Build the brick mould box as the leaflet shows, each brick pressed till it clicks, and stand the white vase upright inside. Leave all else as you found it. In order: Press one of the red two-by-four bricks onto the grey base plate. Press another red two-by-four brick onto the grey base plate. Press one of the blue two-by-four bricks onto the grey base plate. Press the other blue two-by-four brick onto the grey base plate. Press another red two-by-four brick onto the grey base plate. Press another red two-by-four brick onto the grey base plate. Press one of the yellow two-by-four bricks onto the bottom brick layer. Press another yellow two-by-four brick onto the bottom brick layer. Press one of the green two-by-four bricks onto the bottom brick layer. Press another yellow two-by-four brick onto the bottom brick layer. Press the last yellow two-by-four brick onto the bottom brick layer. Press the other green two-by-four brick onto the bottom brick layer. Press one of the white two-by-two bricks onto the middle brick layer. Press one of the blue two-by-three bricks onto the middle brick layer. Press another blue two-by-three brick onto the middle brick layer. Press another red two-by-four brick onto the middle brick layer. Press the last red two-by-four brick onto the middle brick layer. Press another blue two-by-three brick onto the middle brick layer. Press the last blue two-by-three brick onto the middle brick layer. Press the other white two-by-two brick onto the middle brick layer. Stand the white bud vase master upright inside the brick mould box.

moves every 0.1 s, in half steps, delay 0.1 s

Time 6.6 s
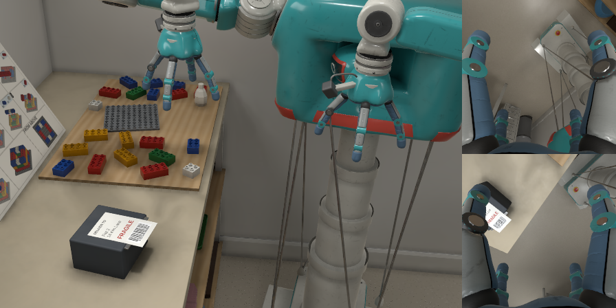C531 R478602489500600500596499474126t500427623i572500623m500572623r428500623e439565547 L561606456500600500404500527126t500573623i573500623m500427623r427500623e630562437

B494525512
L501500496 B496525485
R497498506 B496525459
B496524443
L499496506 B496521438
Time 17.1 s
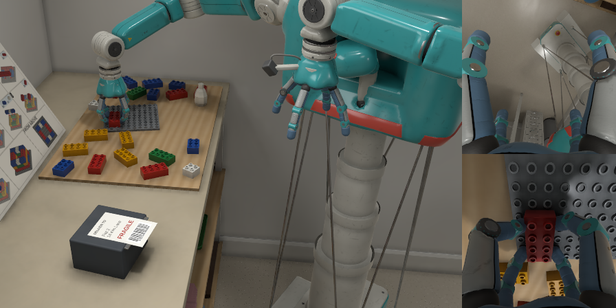C531 R421671590500600498582499443040t500475622i529500622m500528622r473500622e474594632 L540606470500600500417500556126t500573623i573500623m500427623r427500623e599562431

R502496502t500499500i501500500m500501500r499500500
R500490502t500498500i502500500m500502500r498500500
R501470504t500497500i503500500m500503500r497500500
R498450511500498500500t500501500i499500500m500499500r501500500
R489454543500480500500t500495500i504500500m500504500r495500500
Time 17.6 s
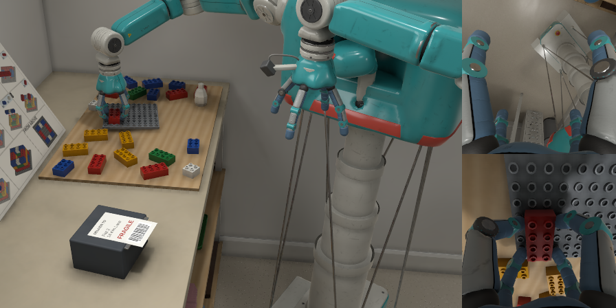C531 R421667591500600498582499443047t500471623i532500623m500531623r470500622e475592633 L539606470500600500417500556126t500573623i573500623m500427623r427500623e599562431

R481468575500460500500t500490500i508500500m500509500r490500500
R478480589500450500500t500490500i507500500m500508500r491500500
R478486589500444500500t500494500m500505500
R477490585500440500500
R477494585500438502500
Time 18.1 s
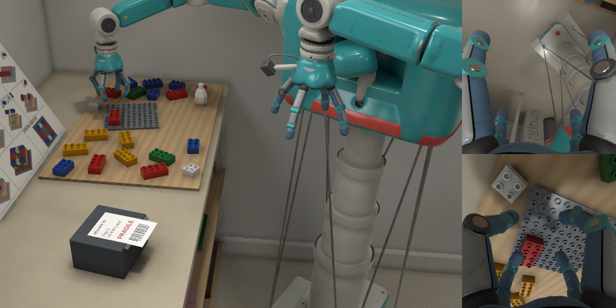C531 R414660614501600499599499486063t500461623i539500623m500538623r461500622e479587638 L539606470500600500417500556126t500573623i573500623m500427623r427500623e599562431

R477496585500440502500
R477498585502442502500
R478502581502446500500
R481504573500456500500
R486508555500470502500
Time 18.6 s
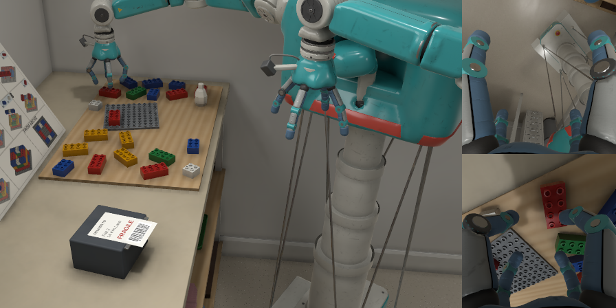C531 R408661636501600499593500536063t500461623i539500623m500538623r461500622e478589637 L539607470500600500417500556126t500573623i573500623m500427623r427500623e599562431

R491510538500484502500
R495506519
hold
hold
hold
R503516495500496500500
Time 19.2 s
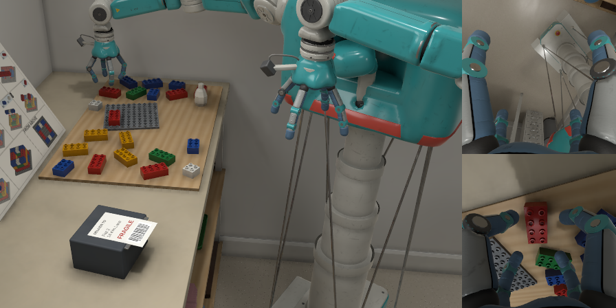C531 R407662641500600499591500542063t500461623i539500623m500538623r461500622e477591635 L539606470500600500417500556126t500573623i573500623m500427623r427500623e599562431

R504532491500492500500
R505538493
R502536498t500504500i496500500m500496500r503500500
R500524500500500500500i495500500m500495500r504500500
R500512500t500504500
